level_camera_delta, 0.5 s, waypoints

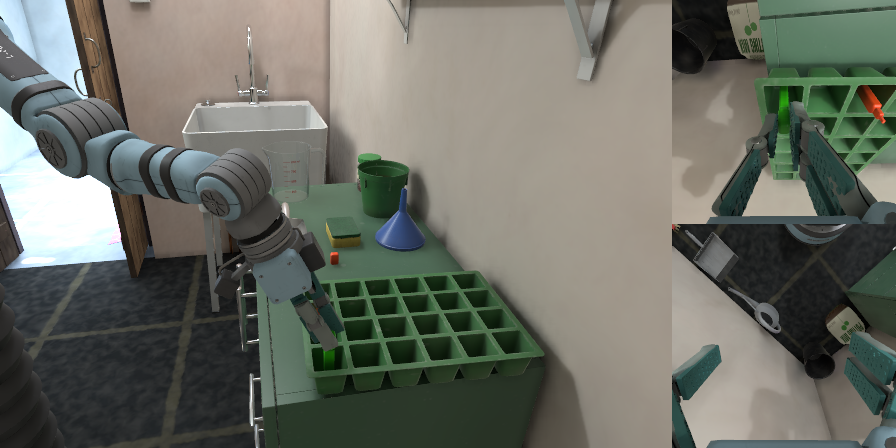R -360 221 5, 0 100 0, 56 0 83, 120. L -10 376 443, 42 91 6, -13 0 99, 12. Camera 472, 0 44 90, 100 -1 0

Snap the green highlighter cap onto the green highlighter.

R500500500500500500501 L500496500500500500488
